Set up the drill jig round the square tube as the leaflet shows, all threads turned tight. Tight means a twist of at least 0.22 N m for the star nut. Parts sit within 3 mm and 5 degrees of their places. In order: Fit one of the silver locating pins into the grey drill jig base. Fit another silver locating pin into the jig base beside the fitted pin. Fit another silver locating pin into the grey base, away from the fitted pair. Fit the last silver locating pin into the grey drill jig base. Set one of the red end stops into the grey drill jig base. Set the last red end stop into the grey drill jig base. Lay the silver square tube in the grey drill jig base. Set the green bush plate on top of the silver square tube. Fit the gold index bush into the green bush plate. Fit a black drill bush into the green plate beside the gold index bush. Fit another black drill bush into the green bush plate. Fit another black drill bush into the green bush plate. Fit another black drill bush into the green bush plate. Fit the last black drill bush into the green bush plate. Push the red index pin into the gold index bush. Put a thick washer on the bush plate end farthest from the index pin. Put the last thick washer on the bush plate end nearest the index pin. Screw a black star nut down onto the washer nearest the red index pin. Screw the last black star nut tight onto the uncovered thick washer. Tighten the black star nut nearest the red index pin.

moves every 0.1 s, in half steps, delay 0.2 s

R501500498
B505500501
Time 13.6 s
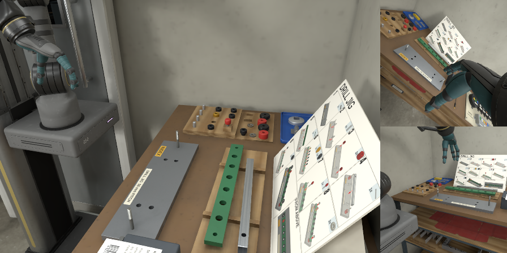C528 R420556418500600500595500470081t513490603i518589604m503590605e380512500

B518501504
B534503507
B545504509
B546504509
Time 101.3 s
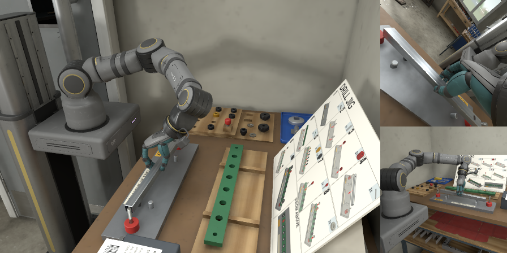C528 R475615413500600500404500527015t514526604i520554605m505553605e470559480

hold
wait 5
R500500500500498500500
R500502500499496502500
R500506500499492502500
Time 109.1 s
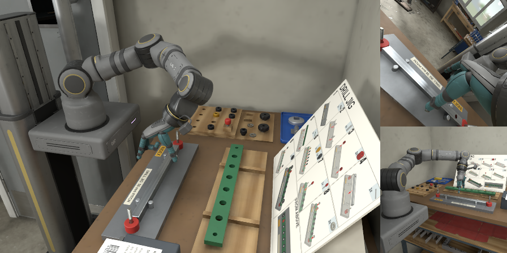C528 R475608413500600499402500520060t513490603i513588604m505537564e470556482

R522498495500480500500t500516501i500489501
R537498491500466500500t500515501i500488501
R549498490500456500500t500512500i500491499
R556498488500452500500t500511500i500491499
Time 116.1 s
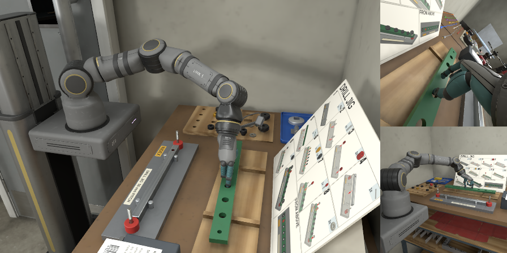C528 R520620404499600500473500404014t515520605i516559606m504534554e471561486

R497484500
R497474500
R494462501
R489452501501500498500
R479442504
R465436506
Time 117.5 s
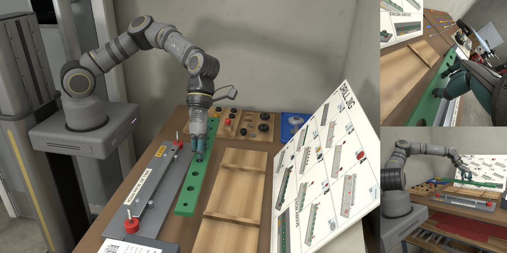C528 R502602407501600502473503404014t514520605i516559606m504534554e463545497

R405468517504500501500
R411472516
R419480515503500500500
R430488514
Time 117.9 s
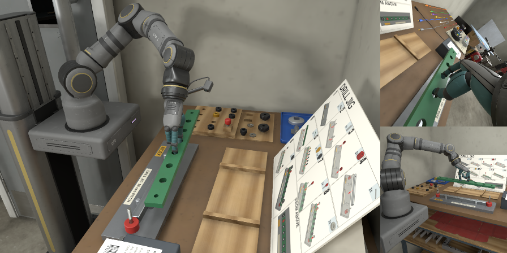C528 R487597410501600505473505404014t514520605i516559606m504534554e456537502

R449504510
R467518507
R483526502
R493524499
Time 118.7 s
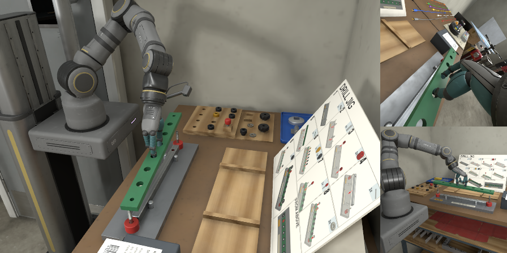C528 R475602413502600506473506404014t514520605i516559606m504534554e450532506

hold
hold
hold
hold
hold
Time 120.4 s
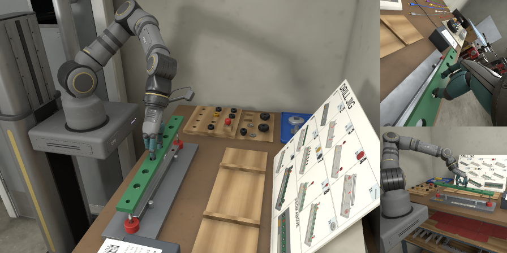C528 R474604413497600506469505405014t514520605i516559606m504534554e452535506

hold
hold
hold
hold
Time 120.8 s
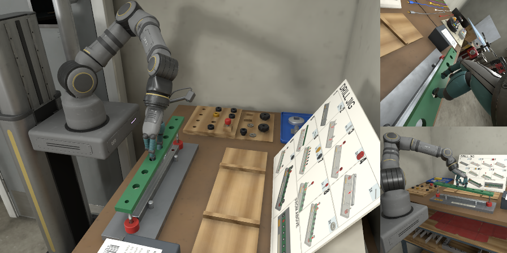C528 R474604413496600506468504405014t514520605i516559606m504534554e453536506

hold
hold
hold
R501492498
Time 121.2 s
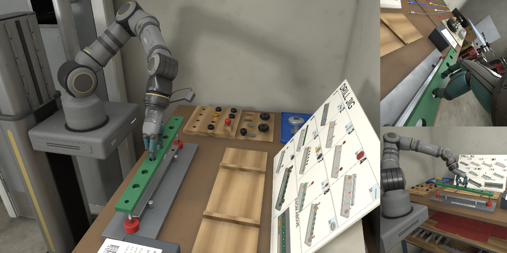C528 R474604413496600506468504405014t514520605i516559606m504534554e453536506

R501494498
R501496498
R501498498
R501498498
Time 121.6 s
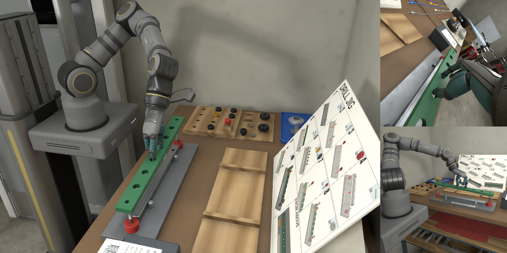C528 R474604412496600506468504405014t514520605i516559606m504534554e453536506

R501498498
R500502500
R500504500
R498504499
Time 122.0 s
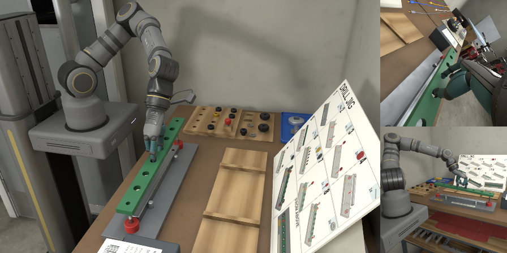C528 R475605412496600506468504405014t514520605i516559606m504534554e454536506

R498502499
hold
hold
hold
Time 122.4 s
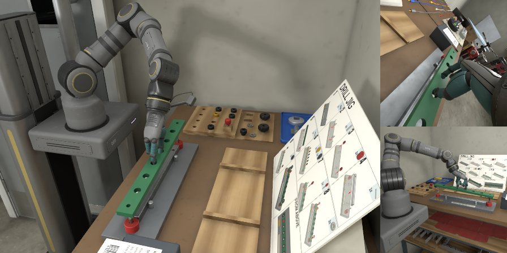C528 R475607412496600506468504405014t514520605i516559606m504534554e454537505

hold
R500494500
R500496500499500502500
R500498500
R500500500497498500500
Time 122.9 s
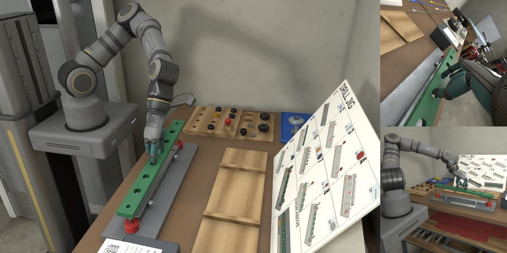C528 R475607412496600506468504405014t514520605i516559606m504534554e454537505

R500500500497498500500
R499500502
R499498502497500500500
R497498500496500502500
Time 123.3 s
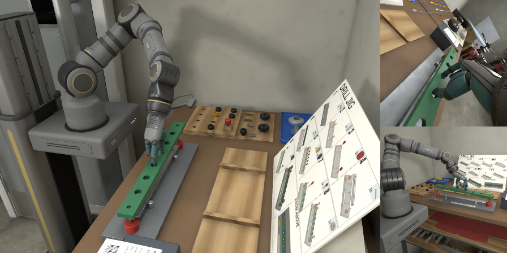C528 R475608412496600505469503405014t515520605i516559606m504534554e455538506

R497498500
R497498500496500502500
R499498502494500501500
hold
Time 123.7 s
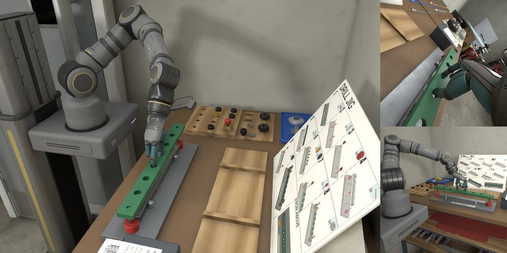C528 R474609413495600503469501405014t515520605i516559606m504534554e455539507

R499496502
hold
hold
hold
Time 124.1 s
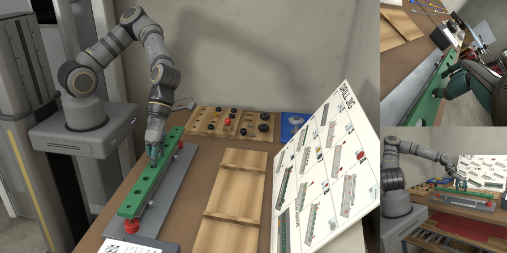C528 R474610413494600501469499405014t515520605i516559606m504534554e455540508

R498500499
R498510499
R500520497
R501526498
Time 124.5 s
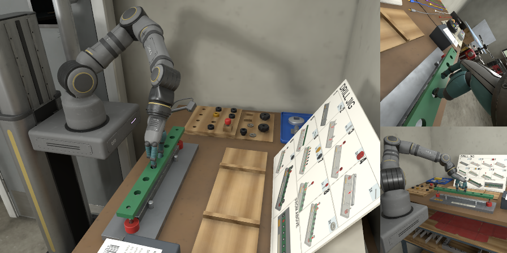C528 R474611413494600501469499405014t515520605i516559606m504534554e455540508

R501526498
R500524500
R498518499500500500500
R498512499
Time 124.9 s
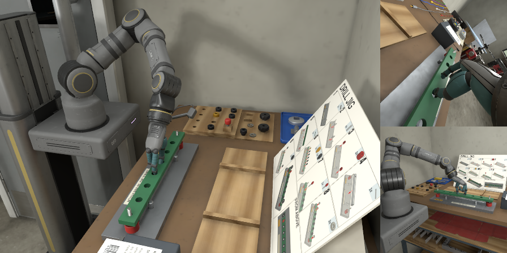C528 R474616413494600501469499405014t514520605i516559606m504534554e457541507

hold
R500498500
hold
hold
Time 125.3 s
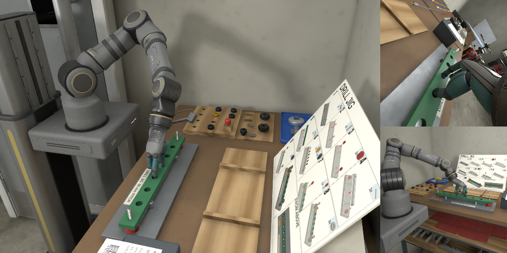C528 R474619413494600501469499405014t515520605i516559606m504534554e458543507

R500502500t501515496i500485496
Rt500499500i500499500
Ri500501500
Rt500499500i500501500
Rt500499500i500502500
Rt500498500i500502500
Rt500494500i499505500m500501503
Rt499495500m501501505
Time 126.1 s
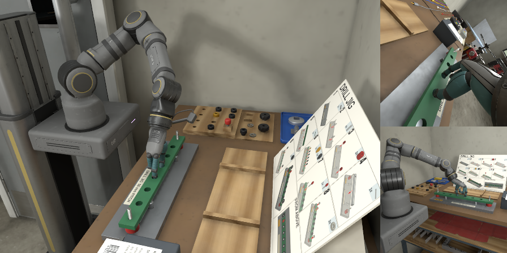C528 R474619413494600501469499405018t514517605i516562606m504534554e458543507

Ri497504499
Rt498497499i498503499m501501504
R500494497t498497500i497503500m500502504
R498482499i497504500
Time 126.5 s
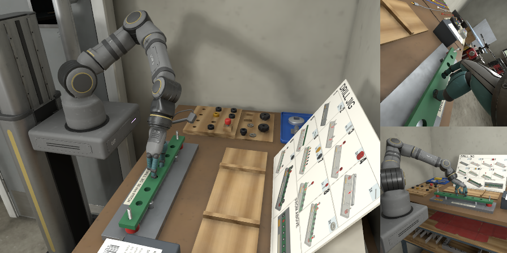C528 R474619413494600501469499405022t514515605i514564605m505535559e458543507

R498468499
R500454500t500499500
R498448499t500501500
R501448498t501502500i501498500
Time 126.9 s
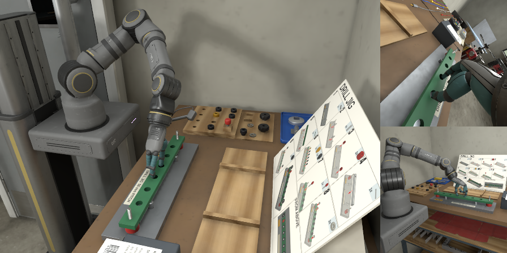C528 R474616413494600501469499405027t512513605i512567605m505536562e457542507

R500460497i501496500
R501474498
hold
hold
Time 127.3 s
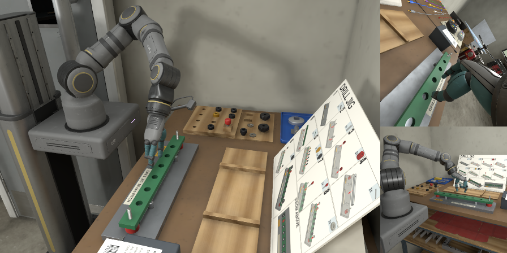C528 R474609413494600501469499405025t513514604i512566605m505537562e455539508

hold
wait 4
R500502497
hold
hold
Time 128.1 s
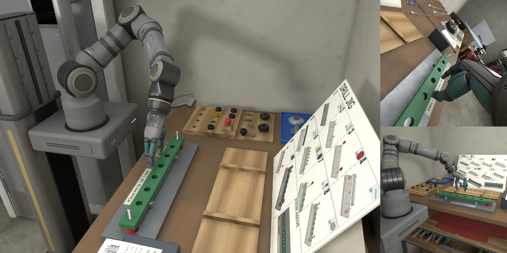C528 R474608413494600501469499405024t513514604i512565605m505537562e454539508

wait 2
Rt500498501i501503501m500500504
Rt500490501i501511501m499503518
Rt500482500i504519500m499521536
Rt500479498i506519498m499541536
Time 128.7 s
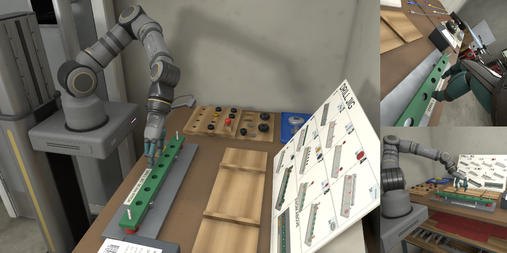C528 R474608413494600501469499405025t513514605i512565605m505536563e455539508

Rt500484498i504511499m501548524
Ri504507499m501530508
Rm501518500
hold
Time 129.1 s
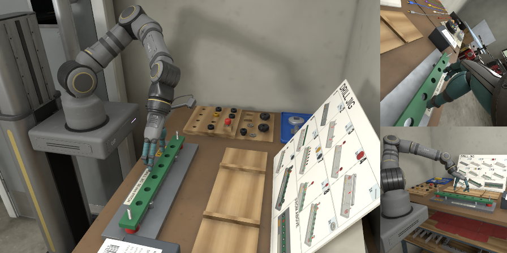C528 R474608413494600501469499405074t513493604i518586605m504572605e455539508

Rt500502501i501499501m500501500
R502490504500494500500t500510501i500494500m500492500
R506474512500486500500t500515501i500489500m500487500
R517464534500474500500t500511501i500488500m500488500
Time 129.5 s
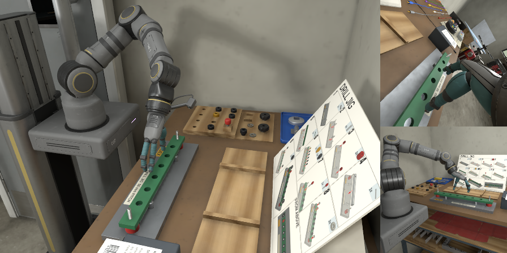C528 R474608413494600501469499405081t513490603i520588605m505589605e455539508

R530462559500464500500t500508500i500488500m500488500
R541470583500454500500i500487500m500488500
R547480598501450498500t500502498i500488500m500488500e426478559
R551492604501448498500t500506499i500495500m500495500e424482555
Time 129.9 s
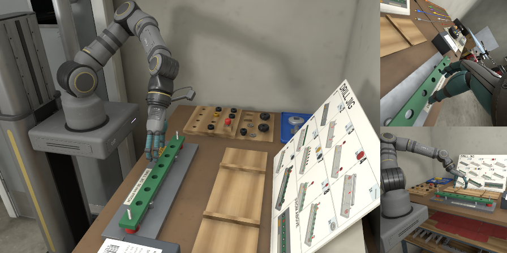C528 R476604417494600500480499402057t513504606i520574605m505574605e450536511

R551500606501448498500t500511500i500497500m500496500
R551506606501446498500t500504500i500498500
R551508606501446498500t501512499i499492499m500492498
R552510605501446498500t500503500i500499500m500499500
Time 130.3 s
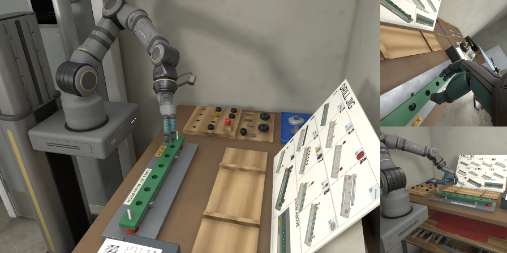C528 R484601432495600498507498400041t513510604i520564605m505564605e438533520

R552510605503446500500t500506500i500498500m500498500
R554510606503446500500t500499500i501503500m500503501
R498500499500500500500t500499500
Ri500502500
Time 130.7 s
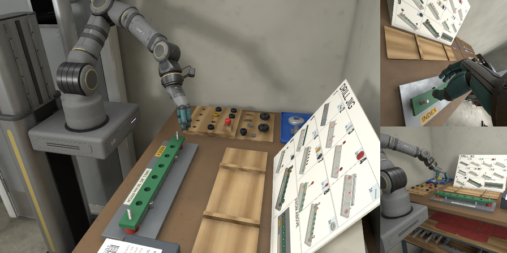C528 R492603449496600497535499406030t513517604i520560605m505560605e428530524

hold
hold
hold
hold
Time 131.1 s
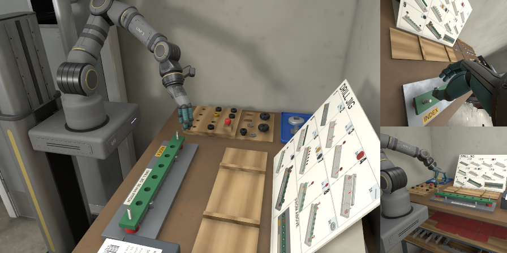C528 R492603449496600497535499406032t513517604i520562605m505562605e428530524

Re496488489
Re490472471
Re483456454
Re480452441
Re480452435
Re481456434
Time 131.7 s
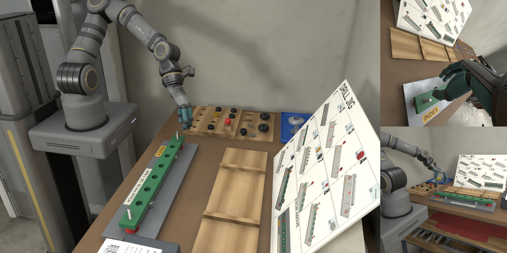C528 R492603449496600497535499406032t513517604i520562605m505562605e426527521

Re480458431
Re482464432
hold
hold
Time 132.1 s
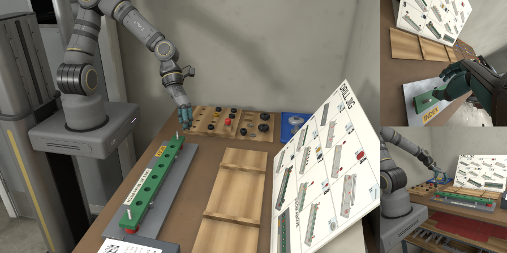C528 R492603449496600497535499406032t513517604i520562605m505562605e423519511

hold
hold
hold
hold
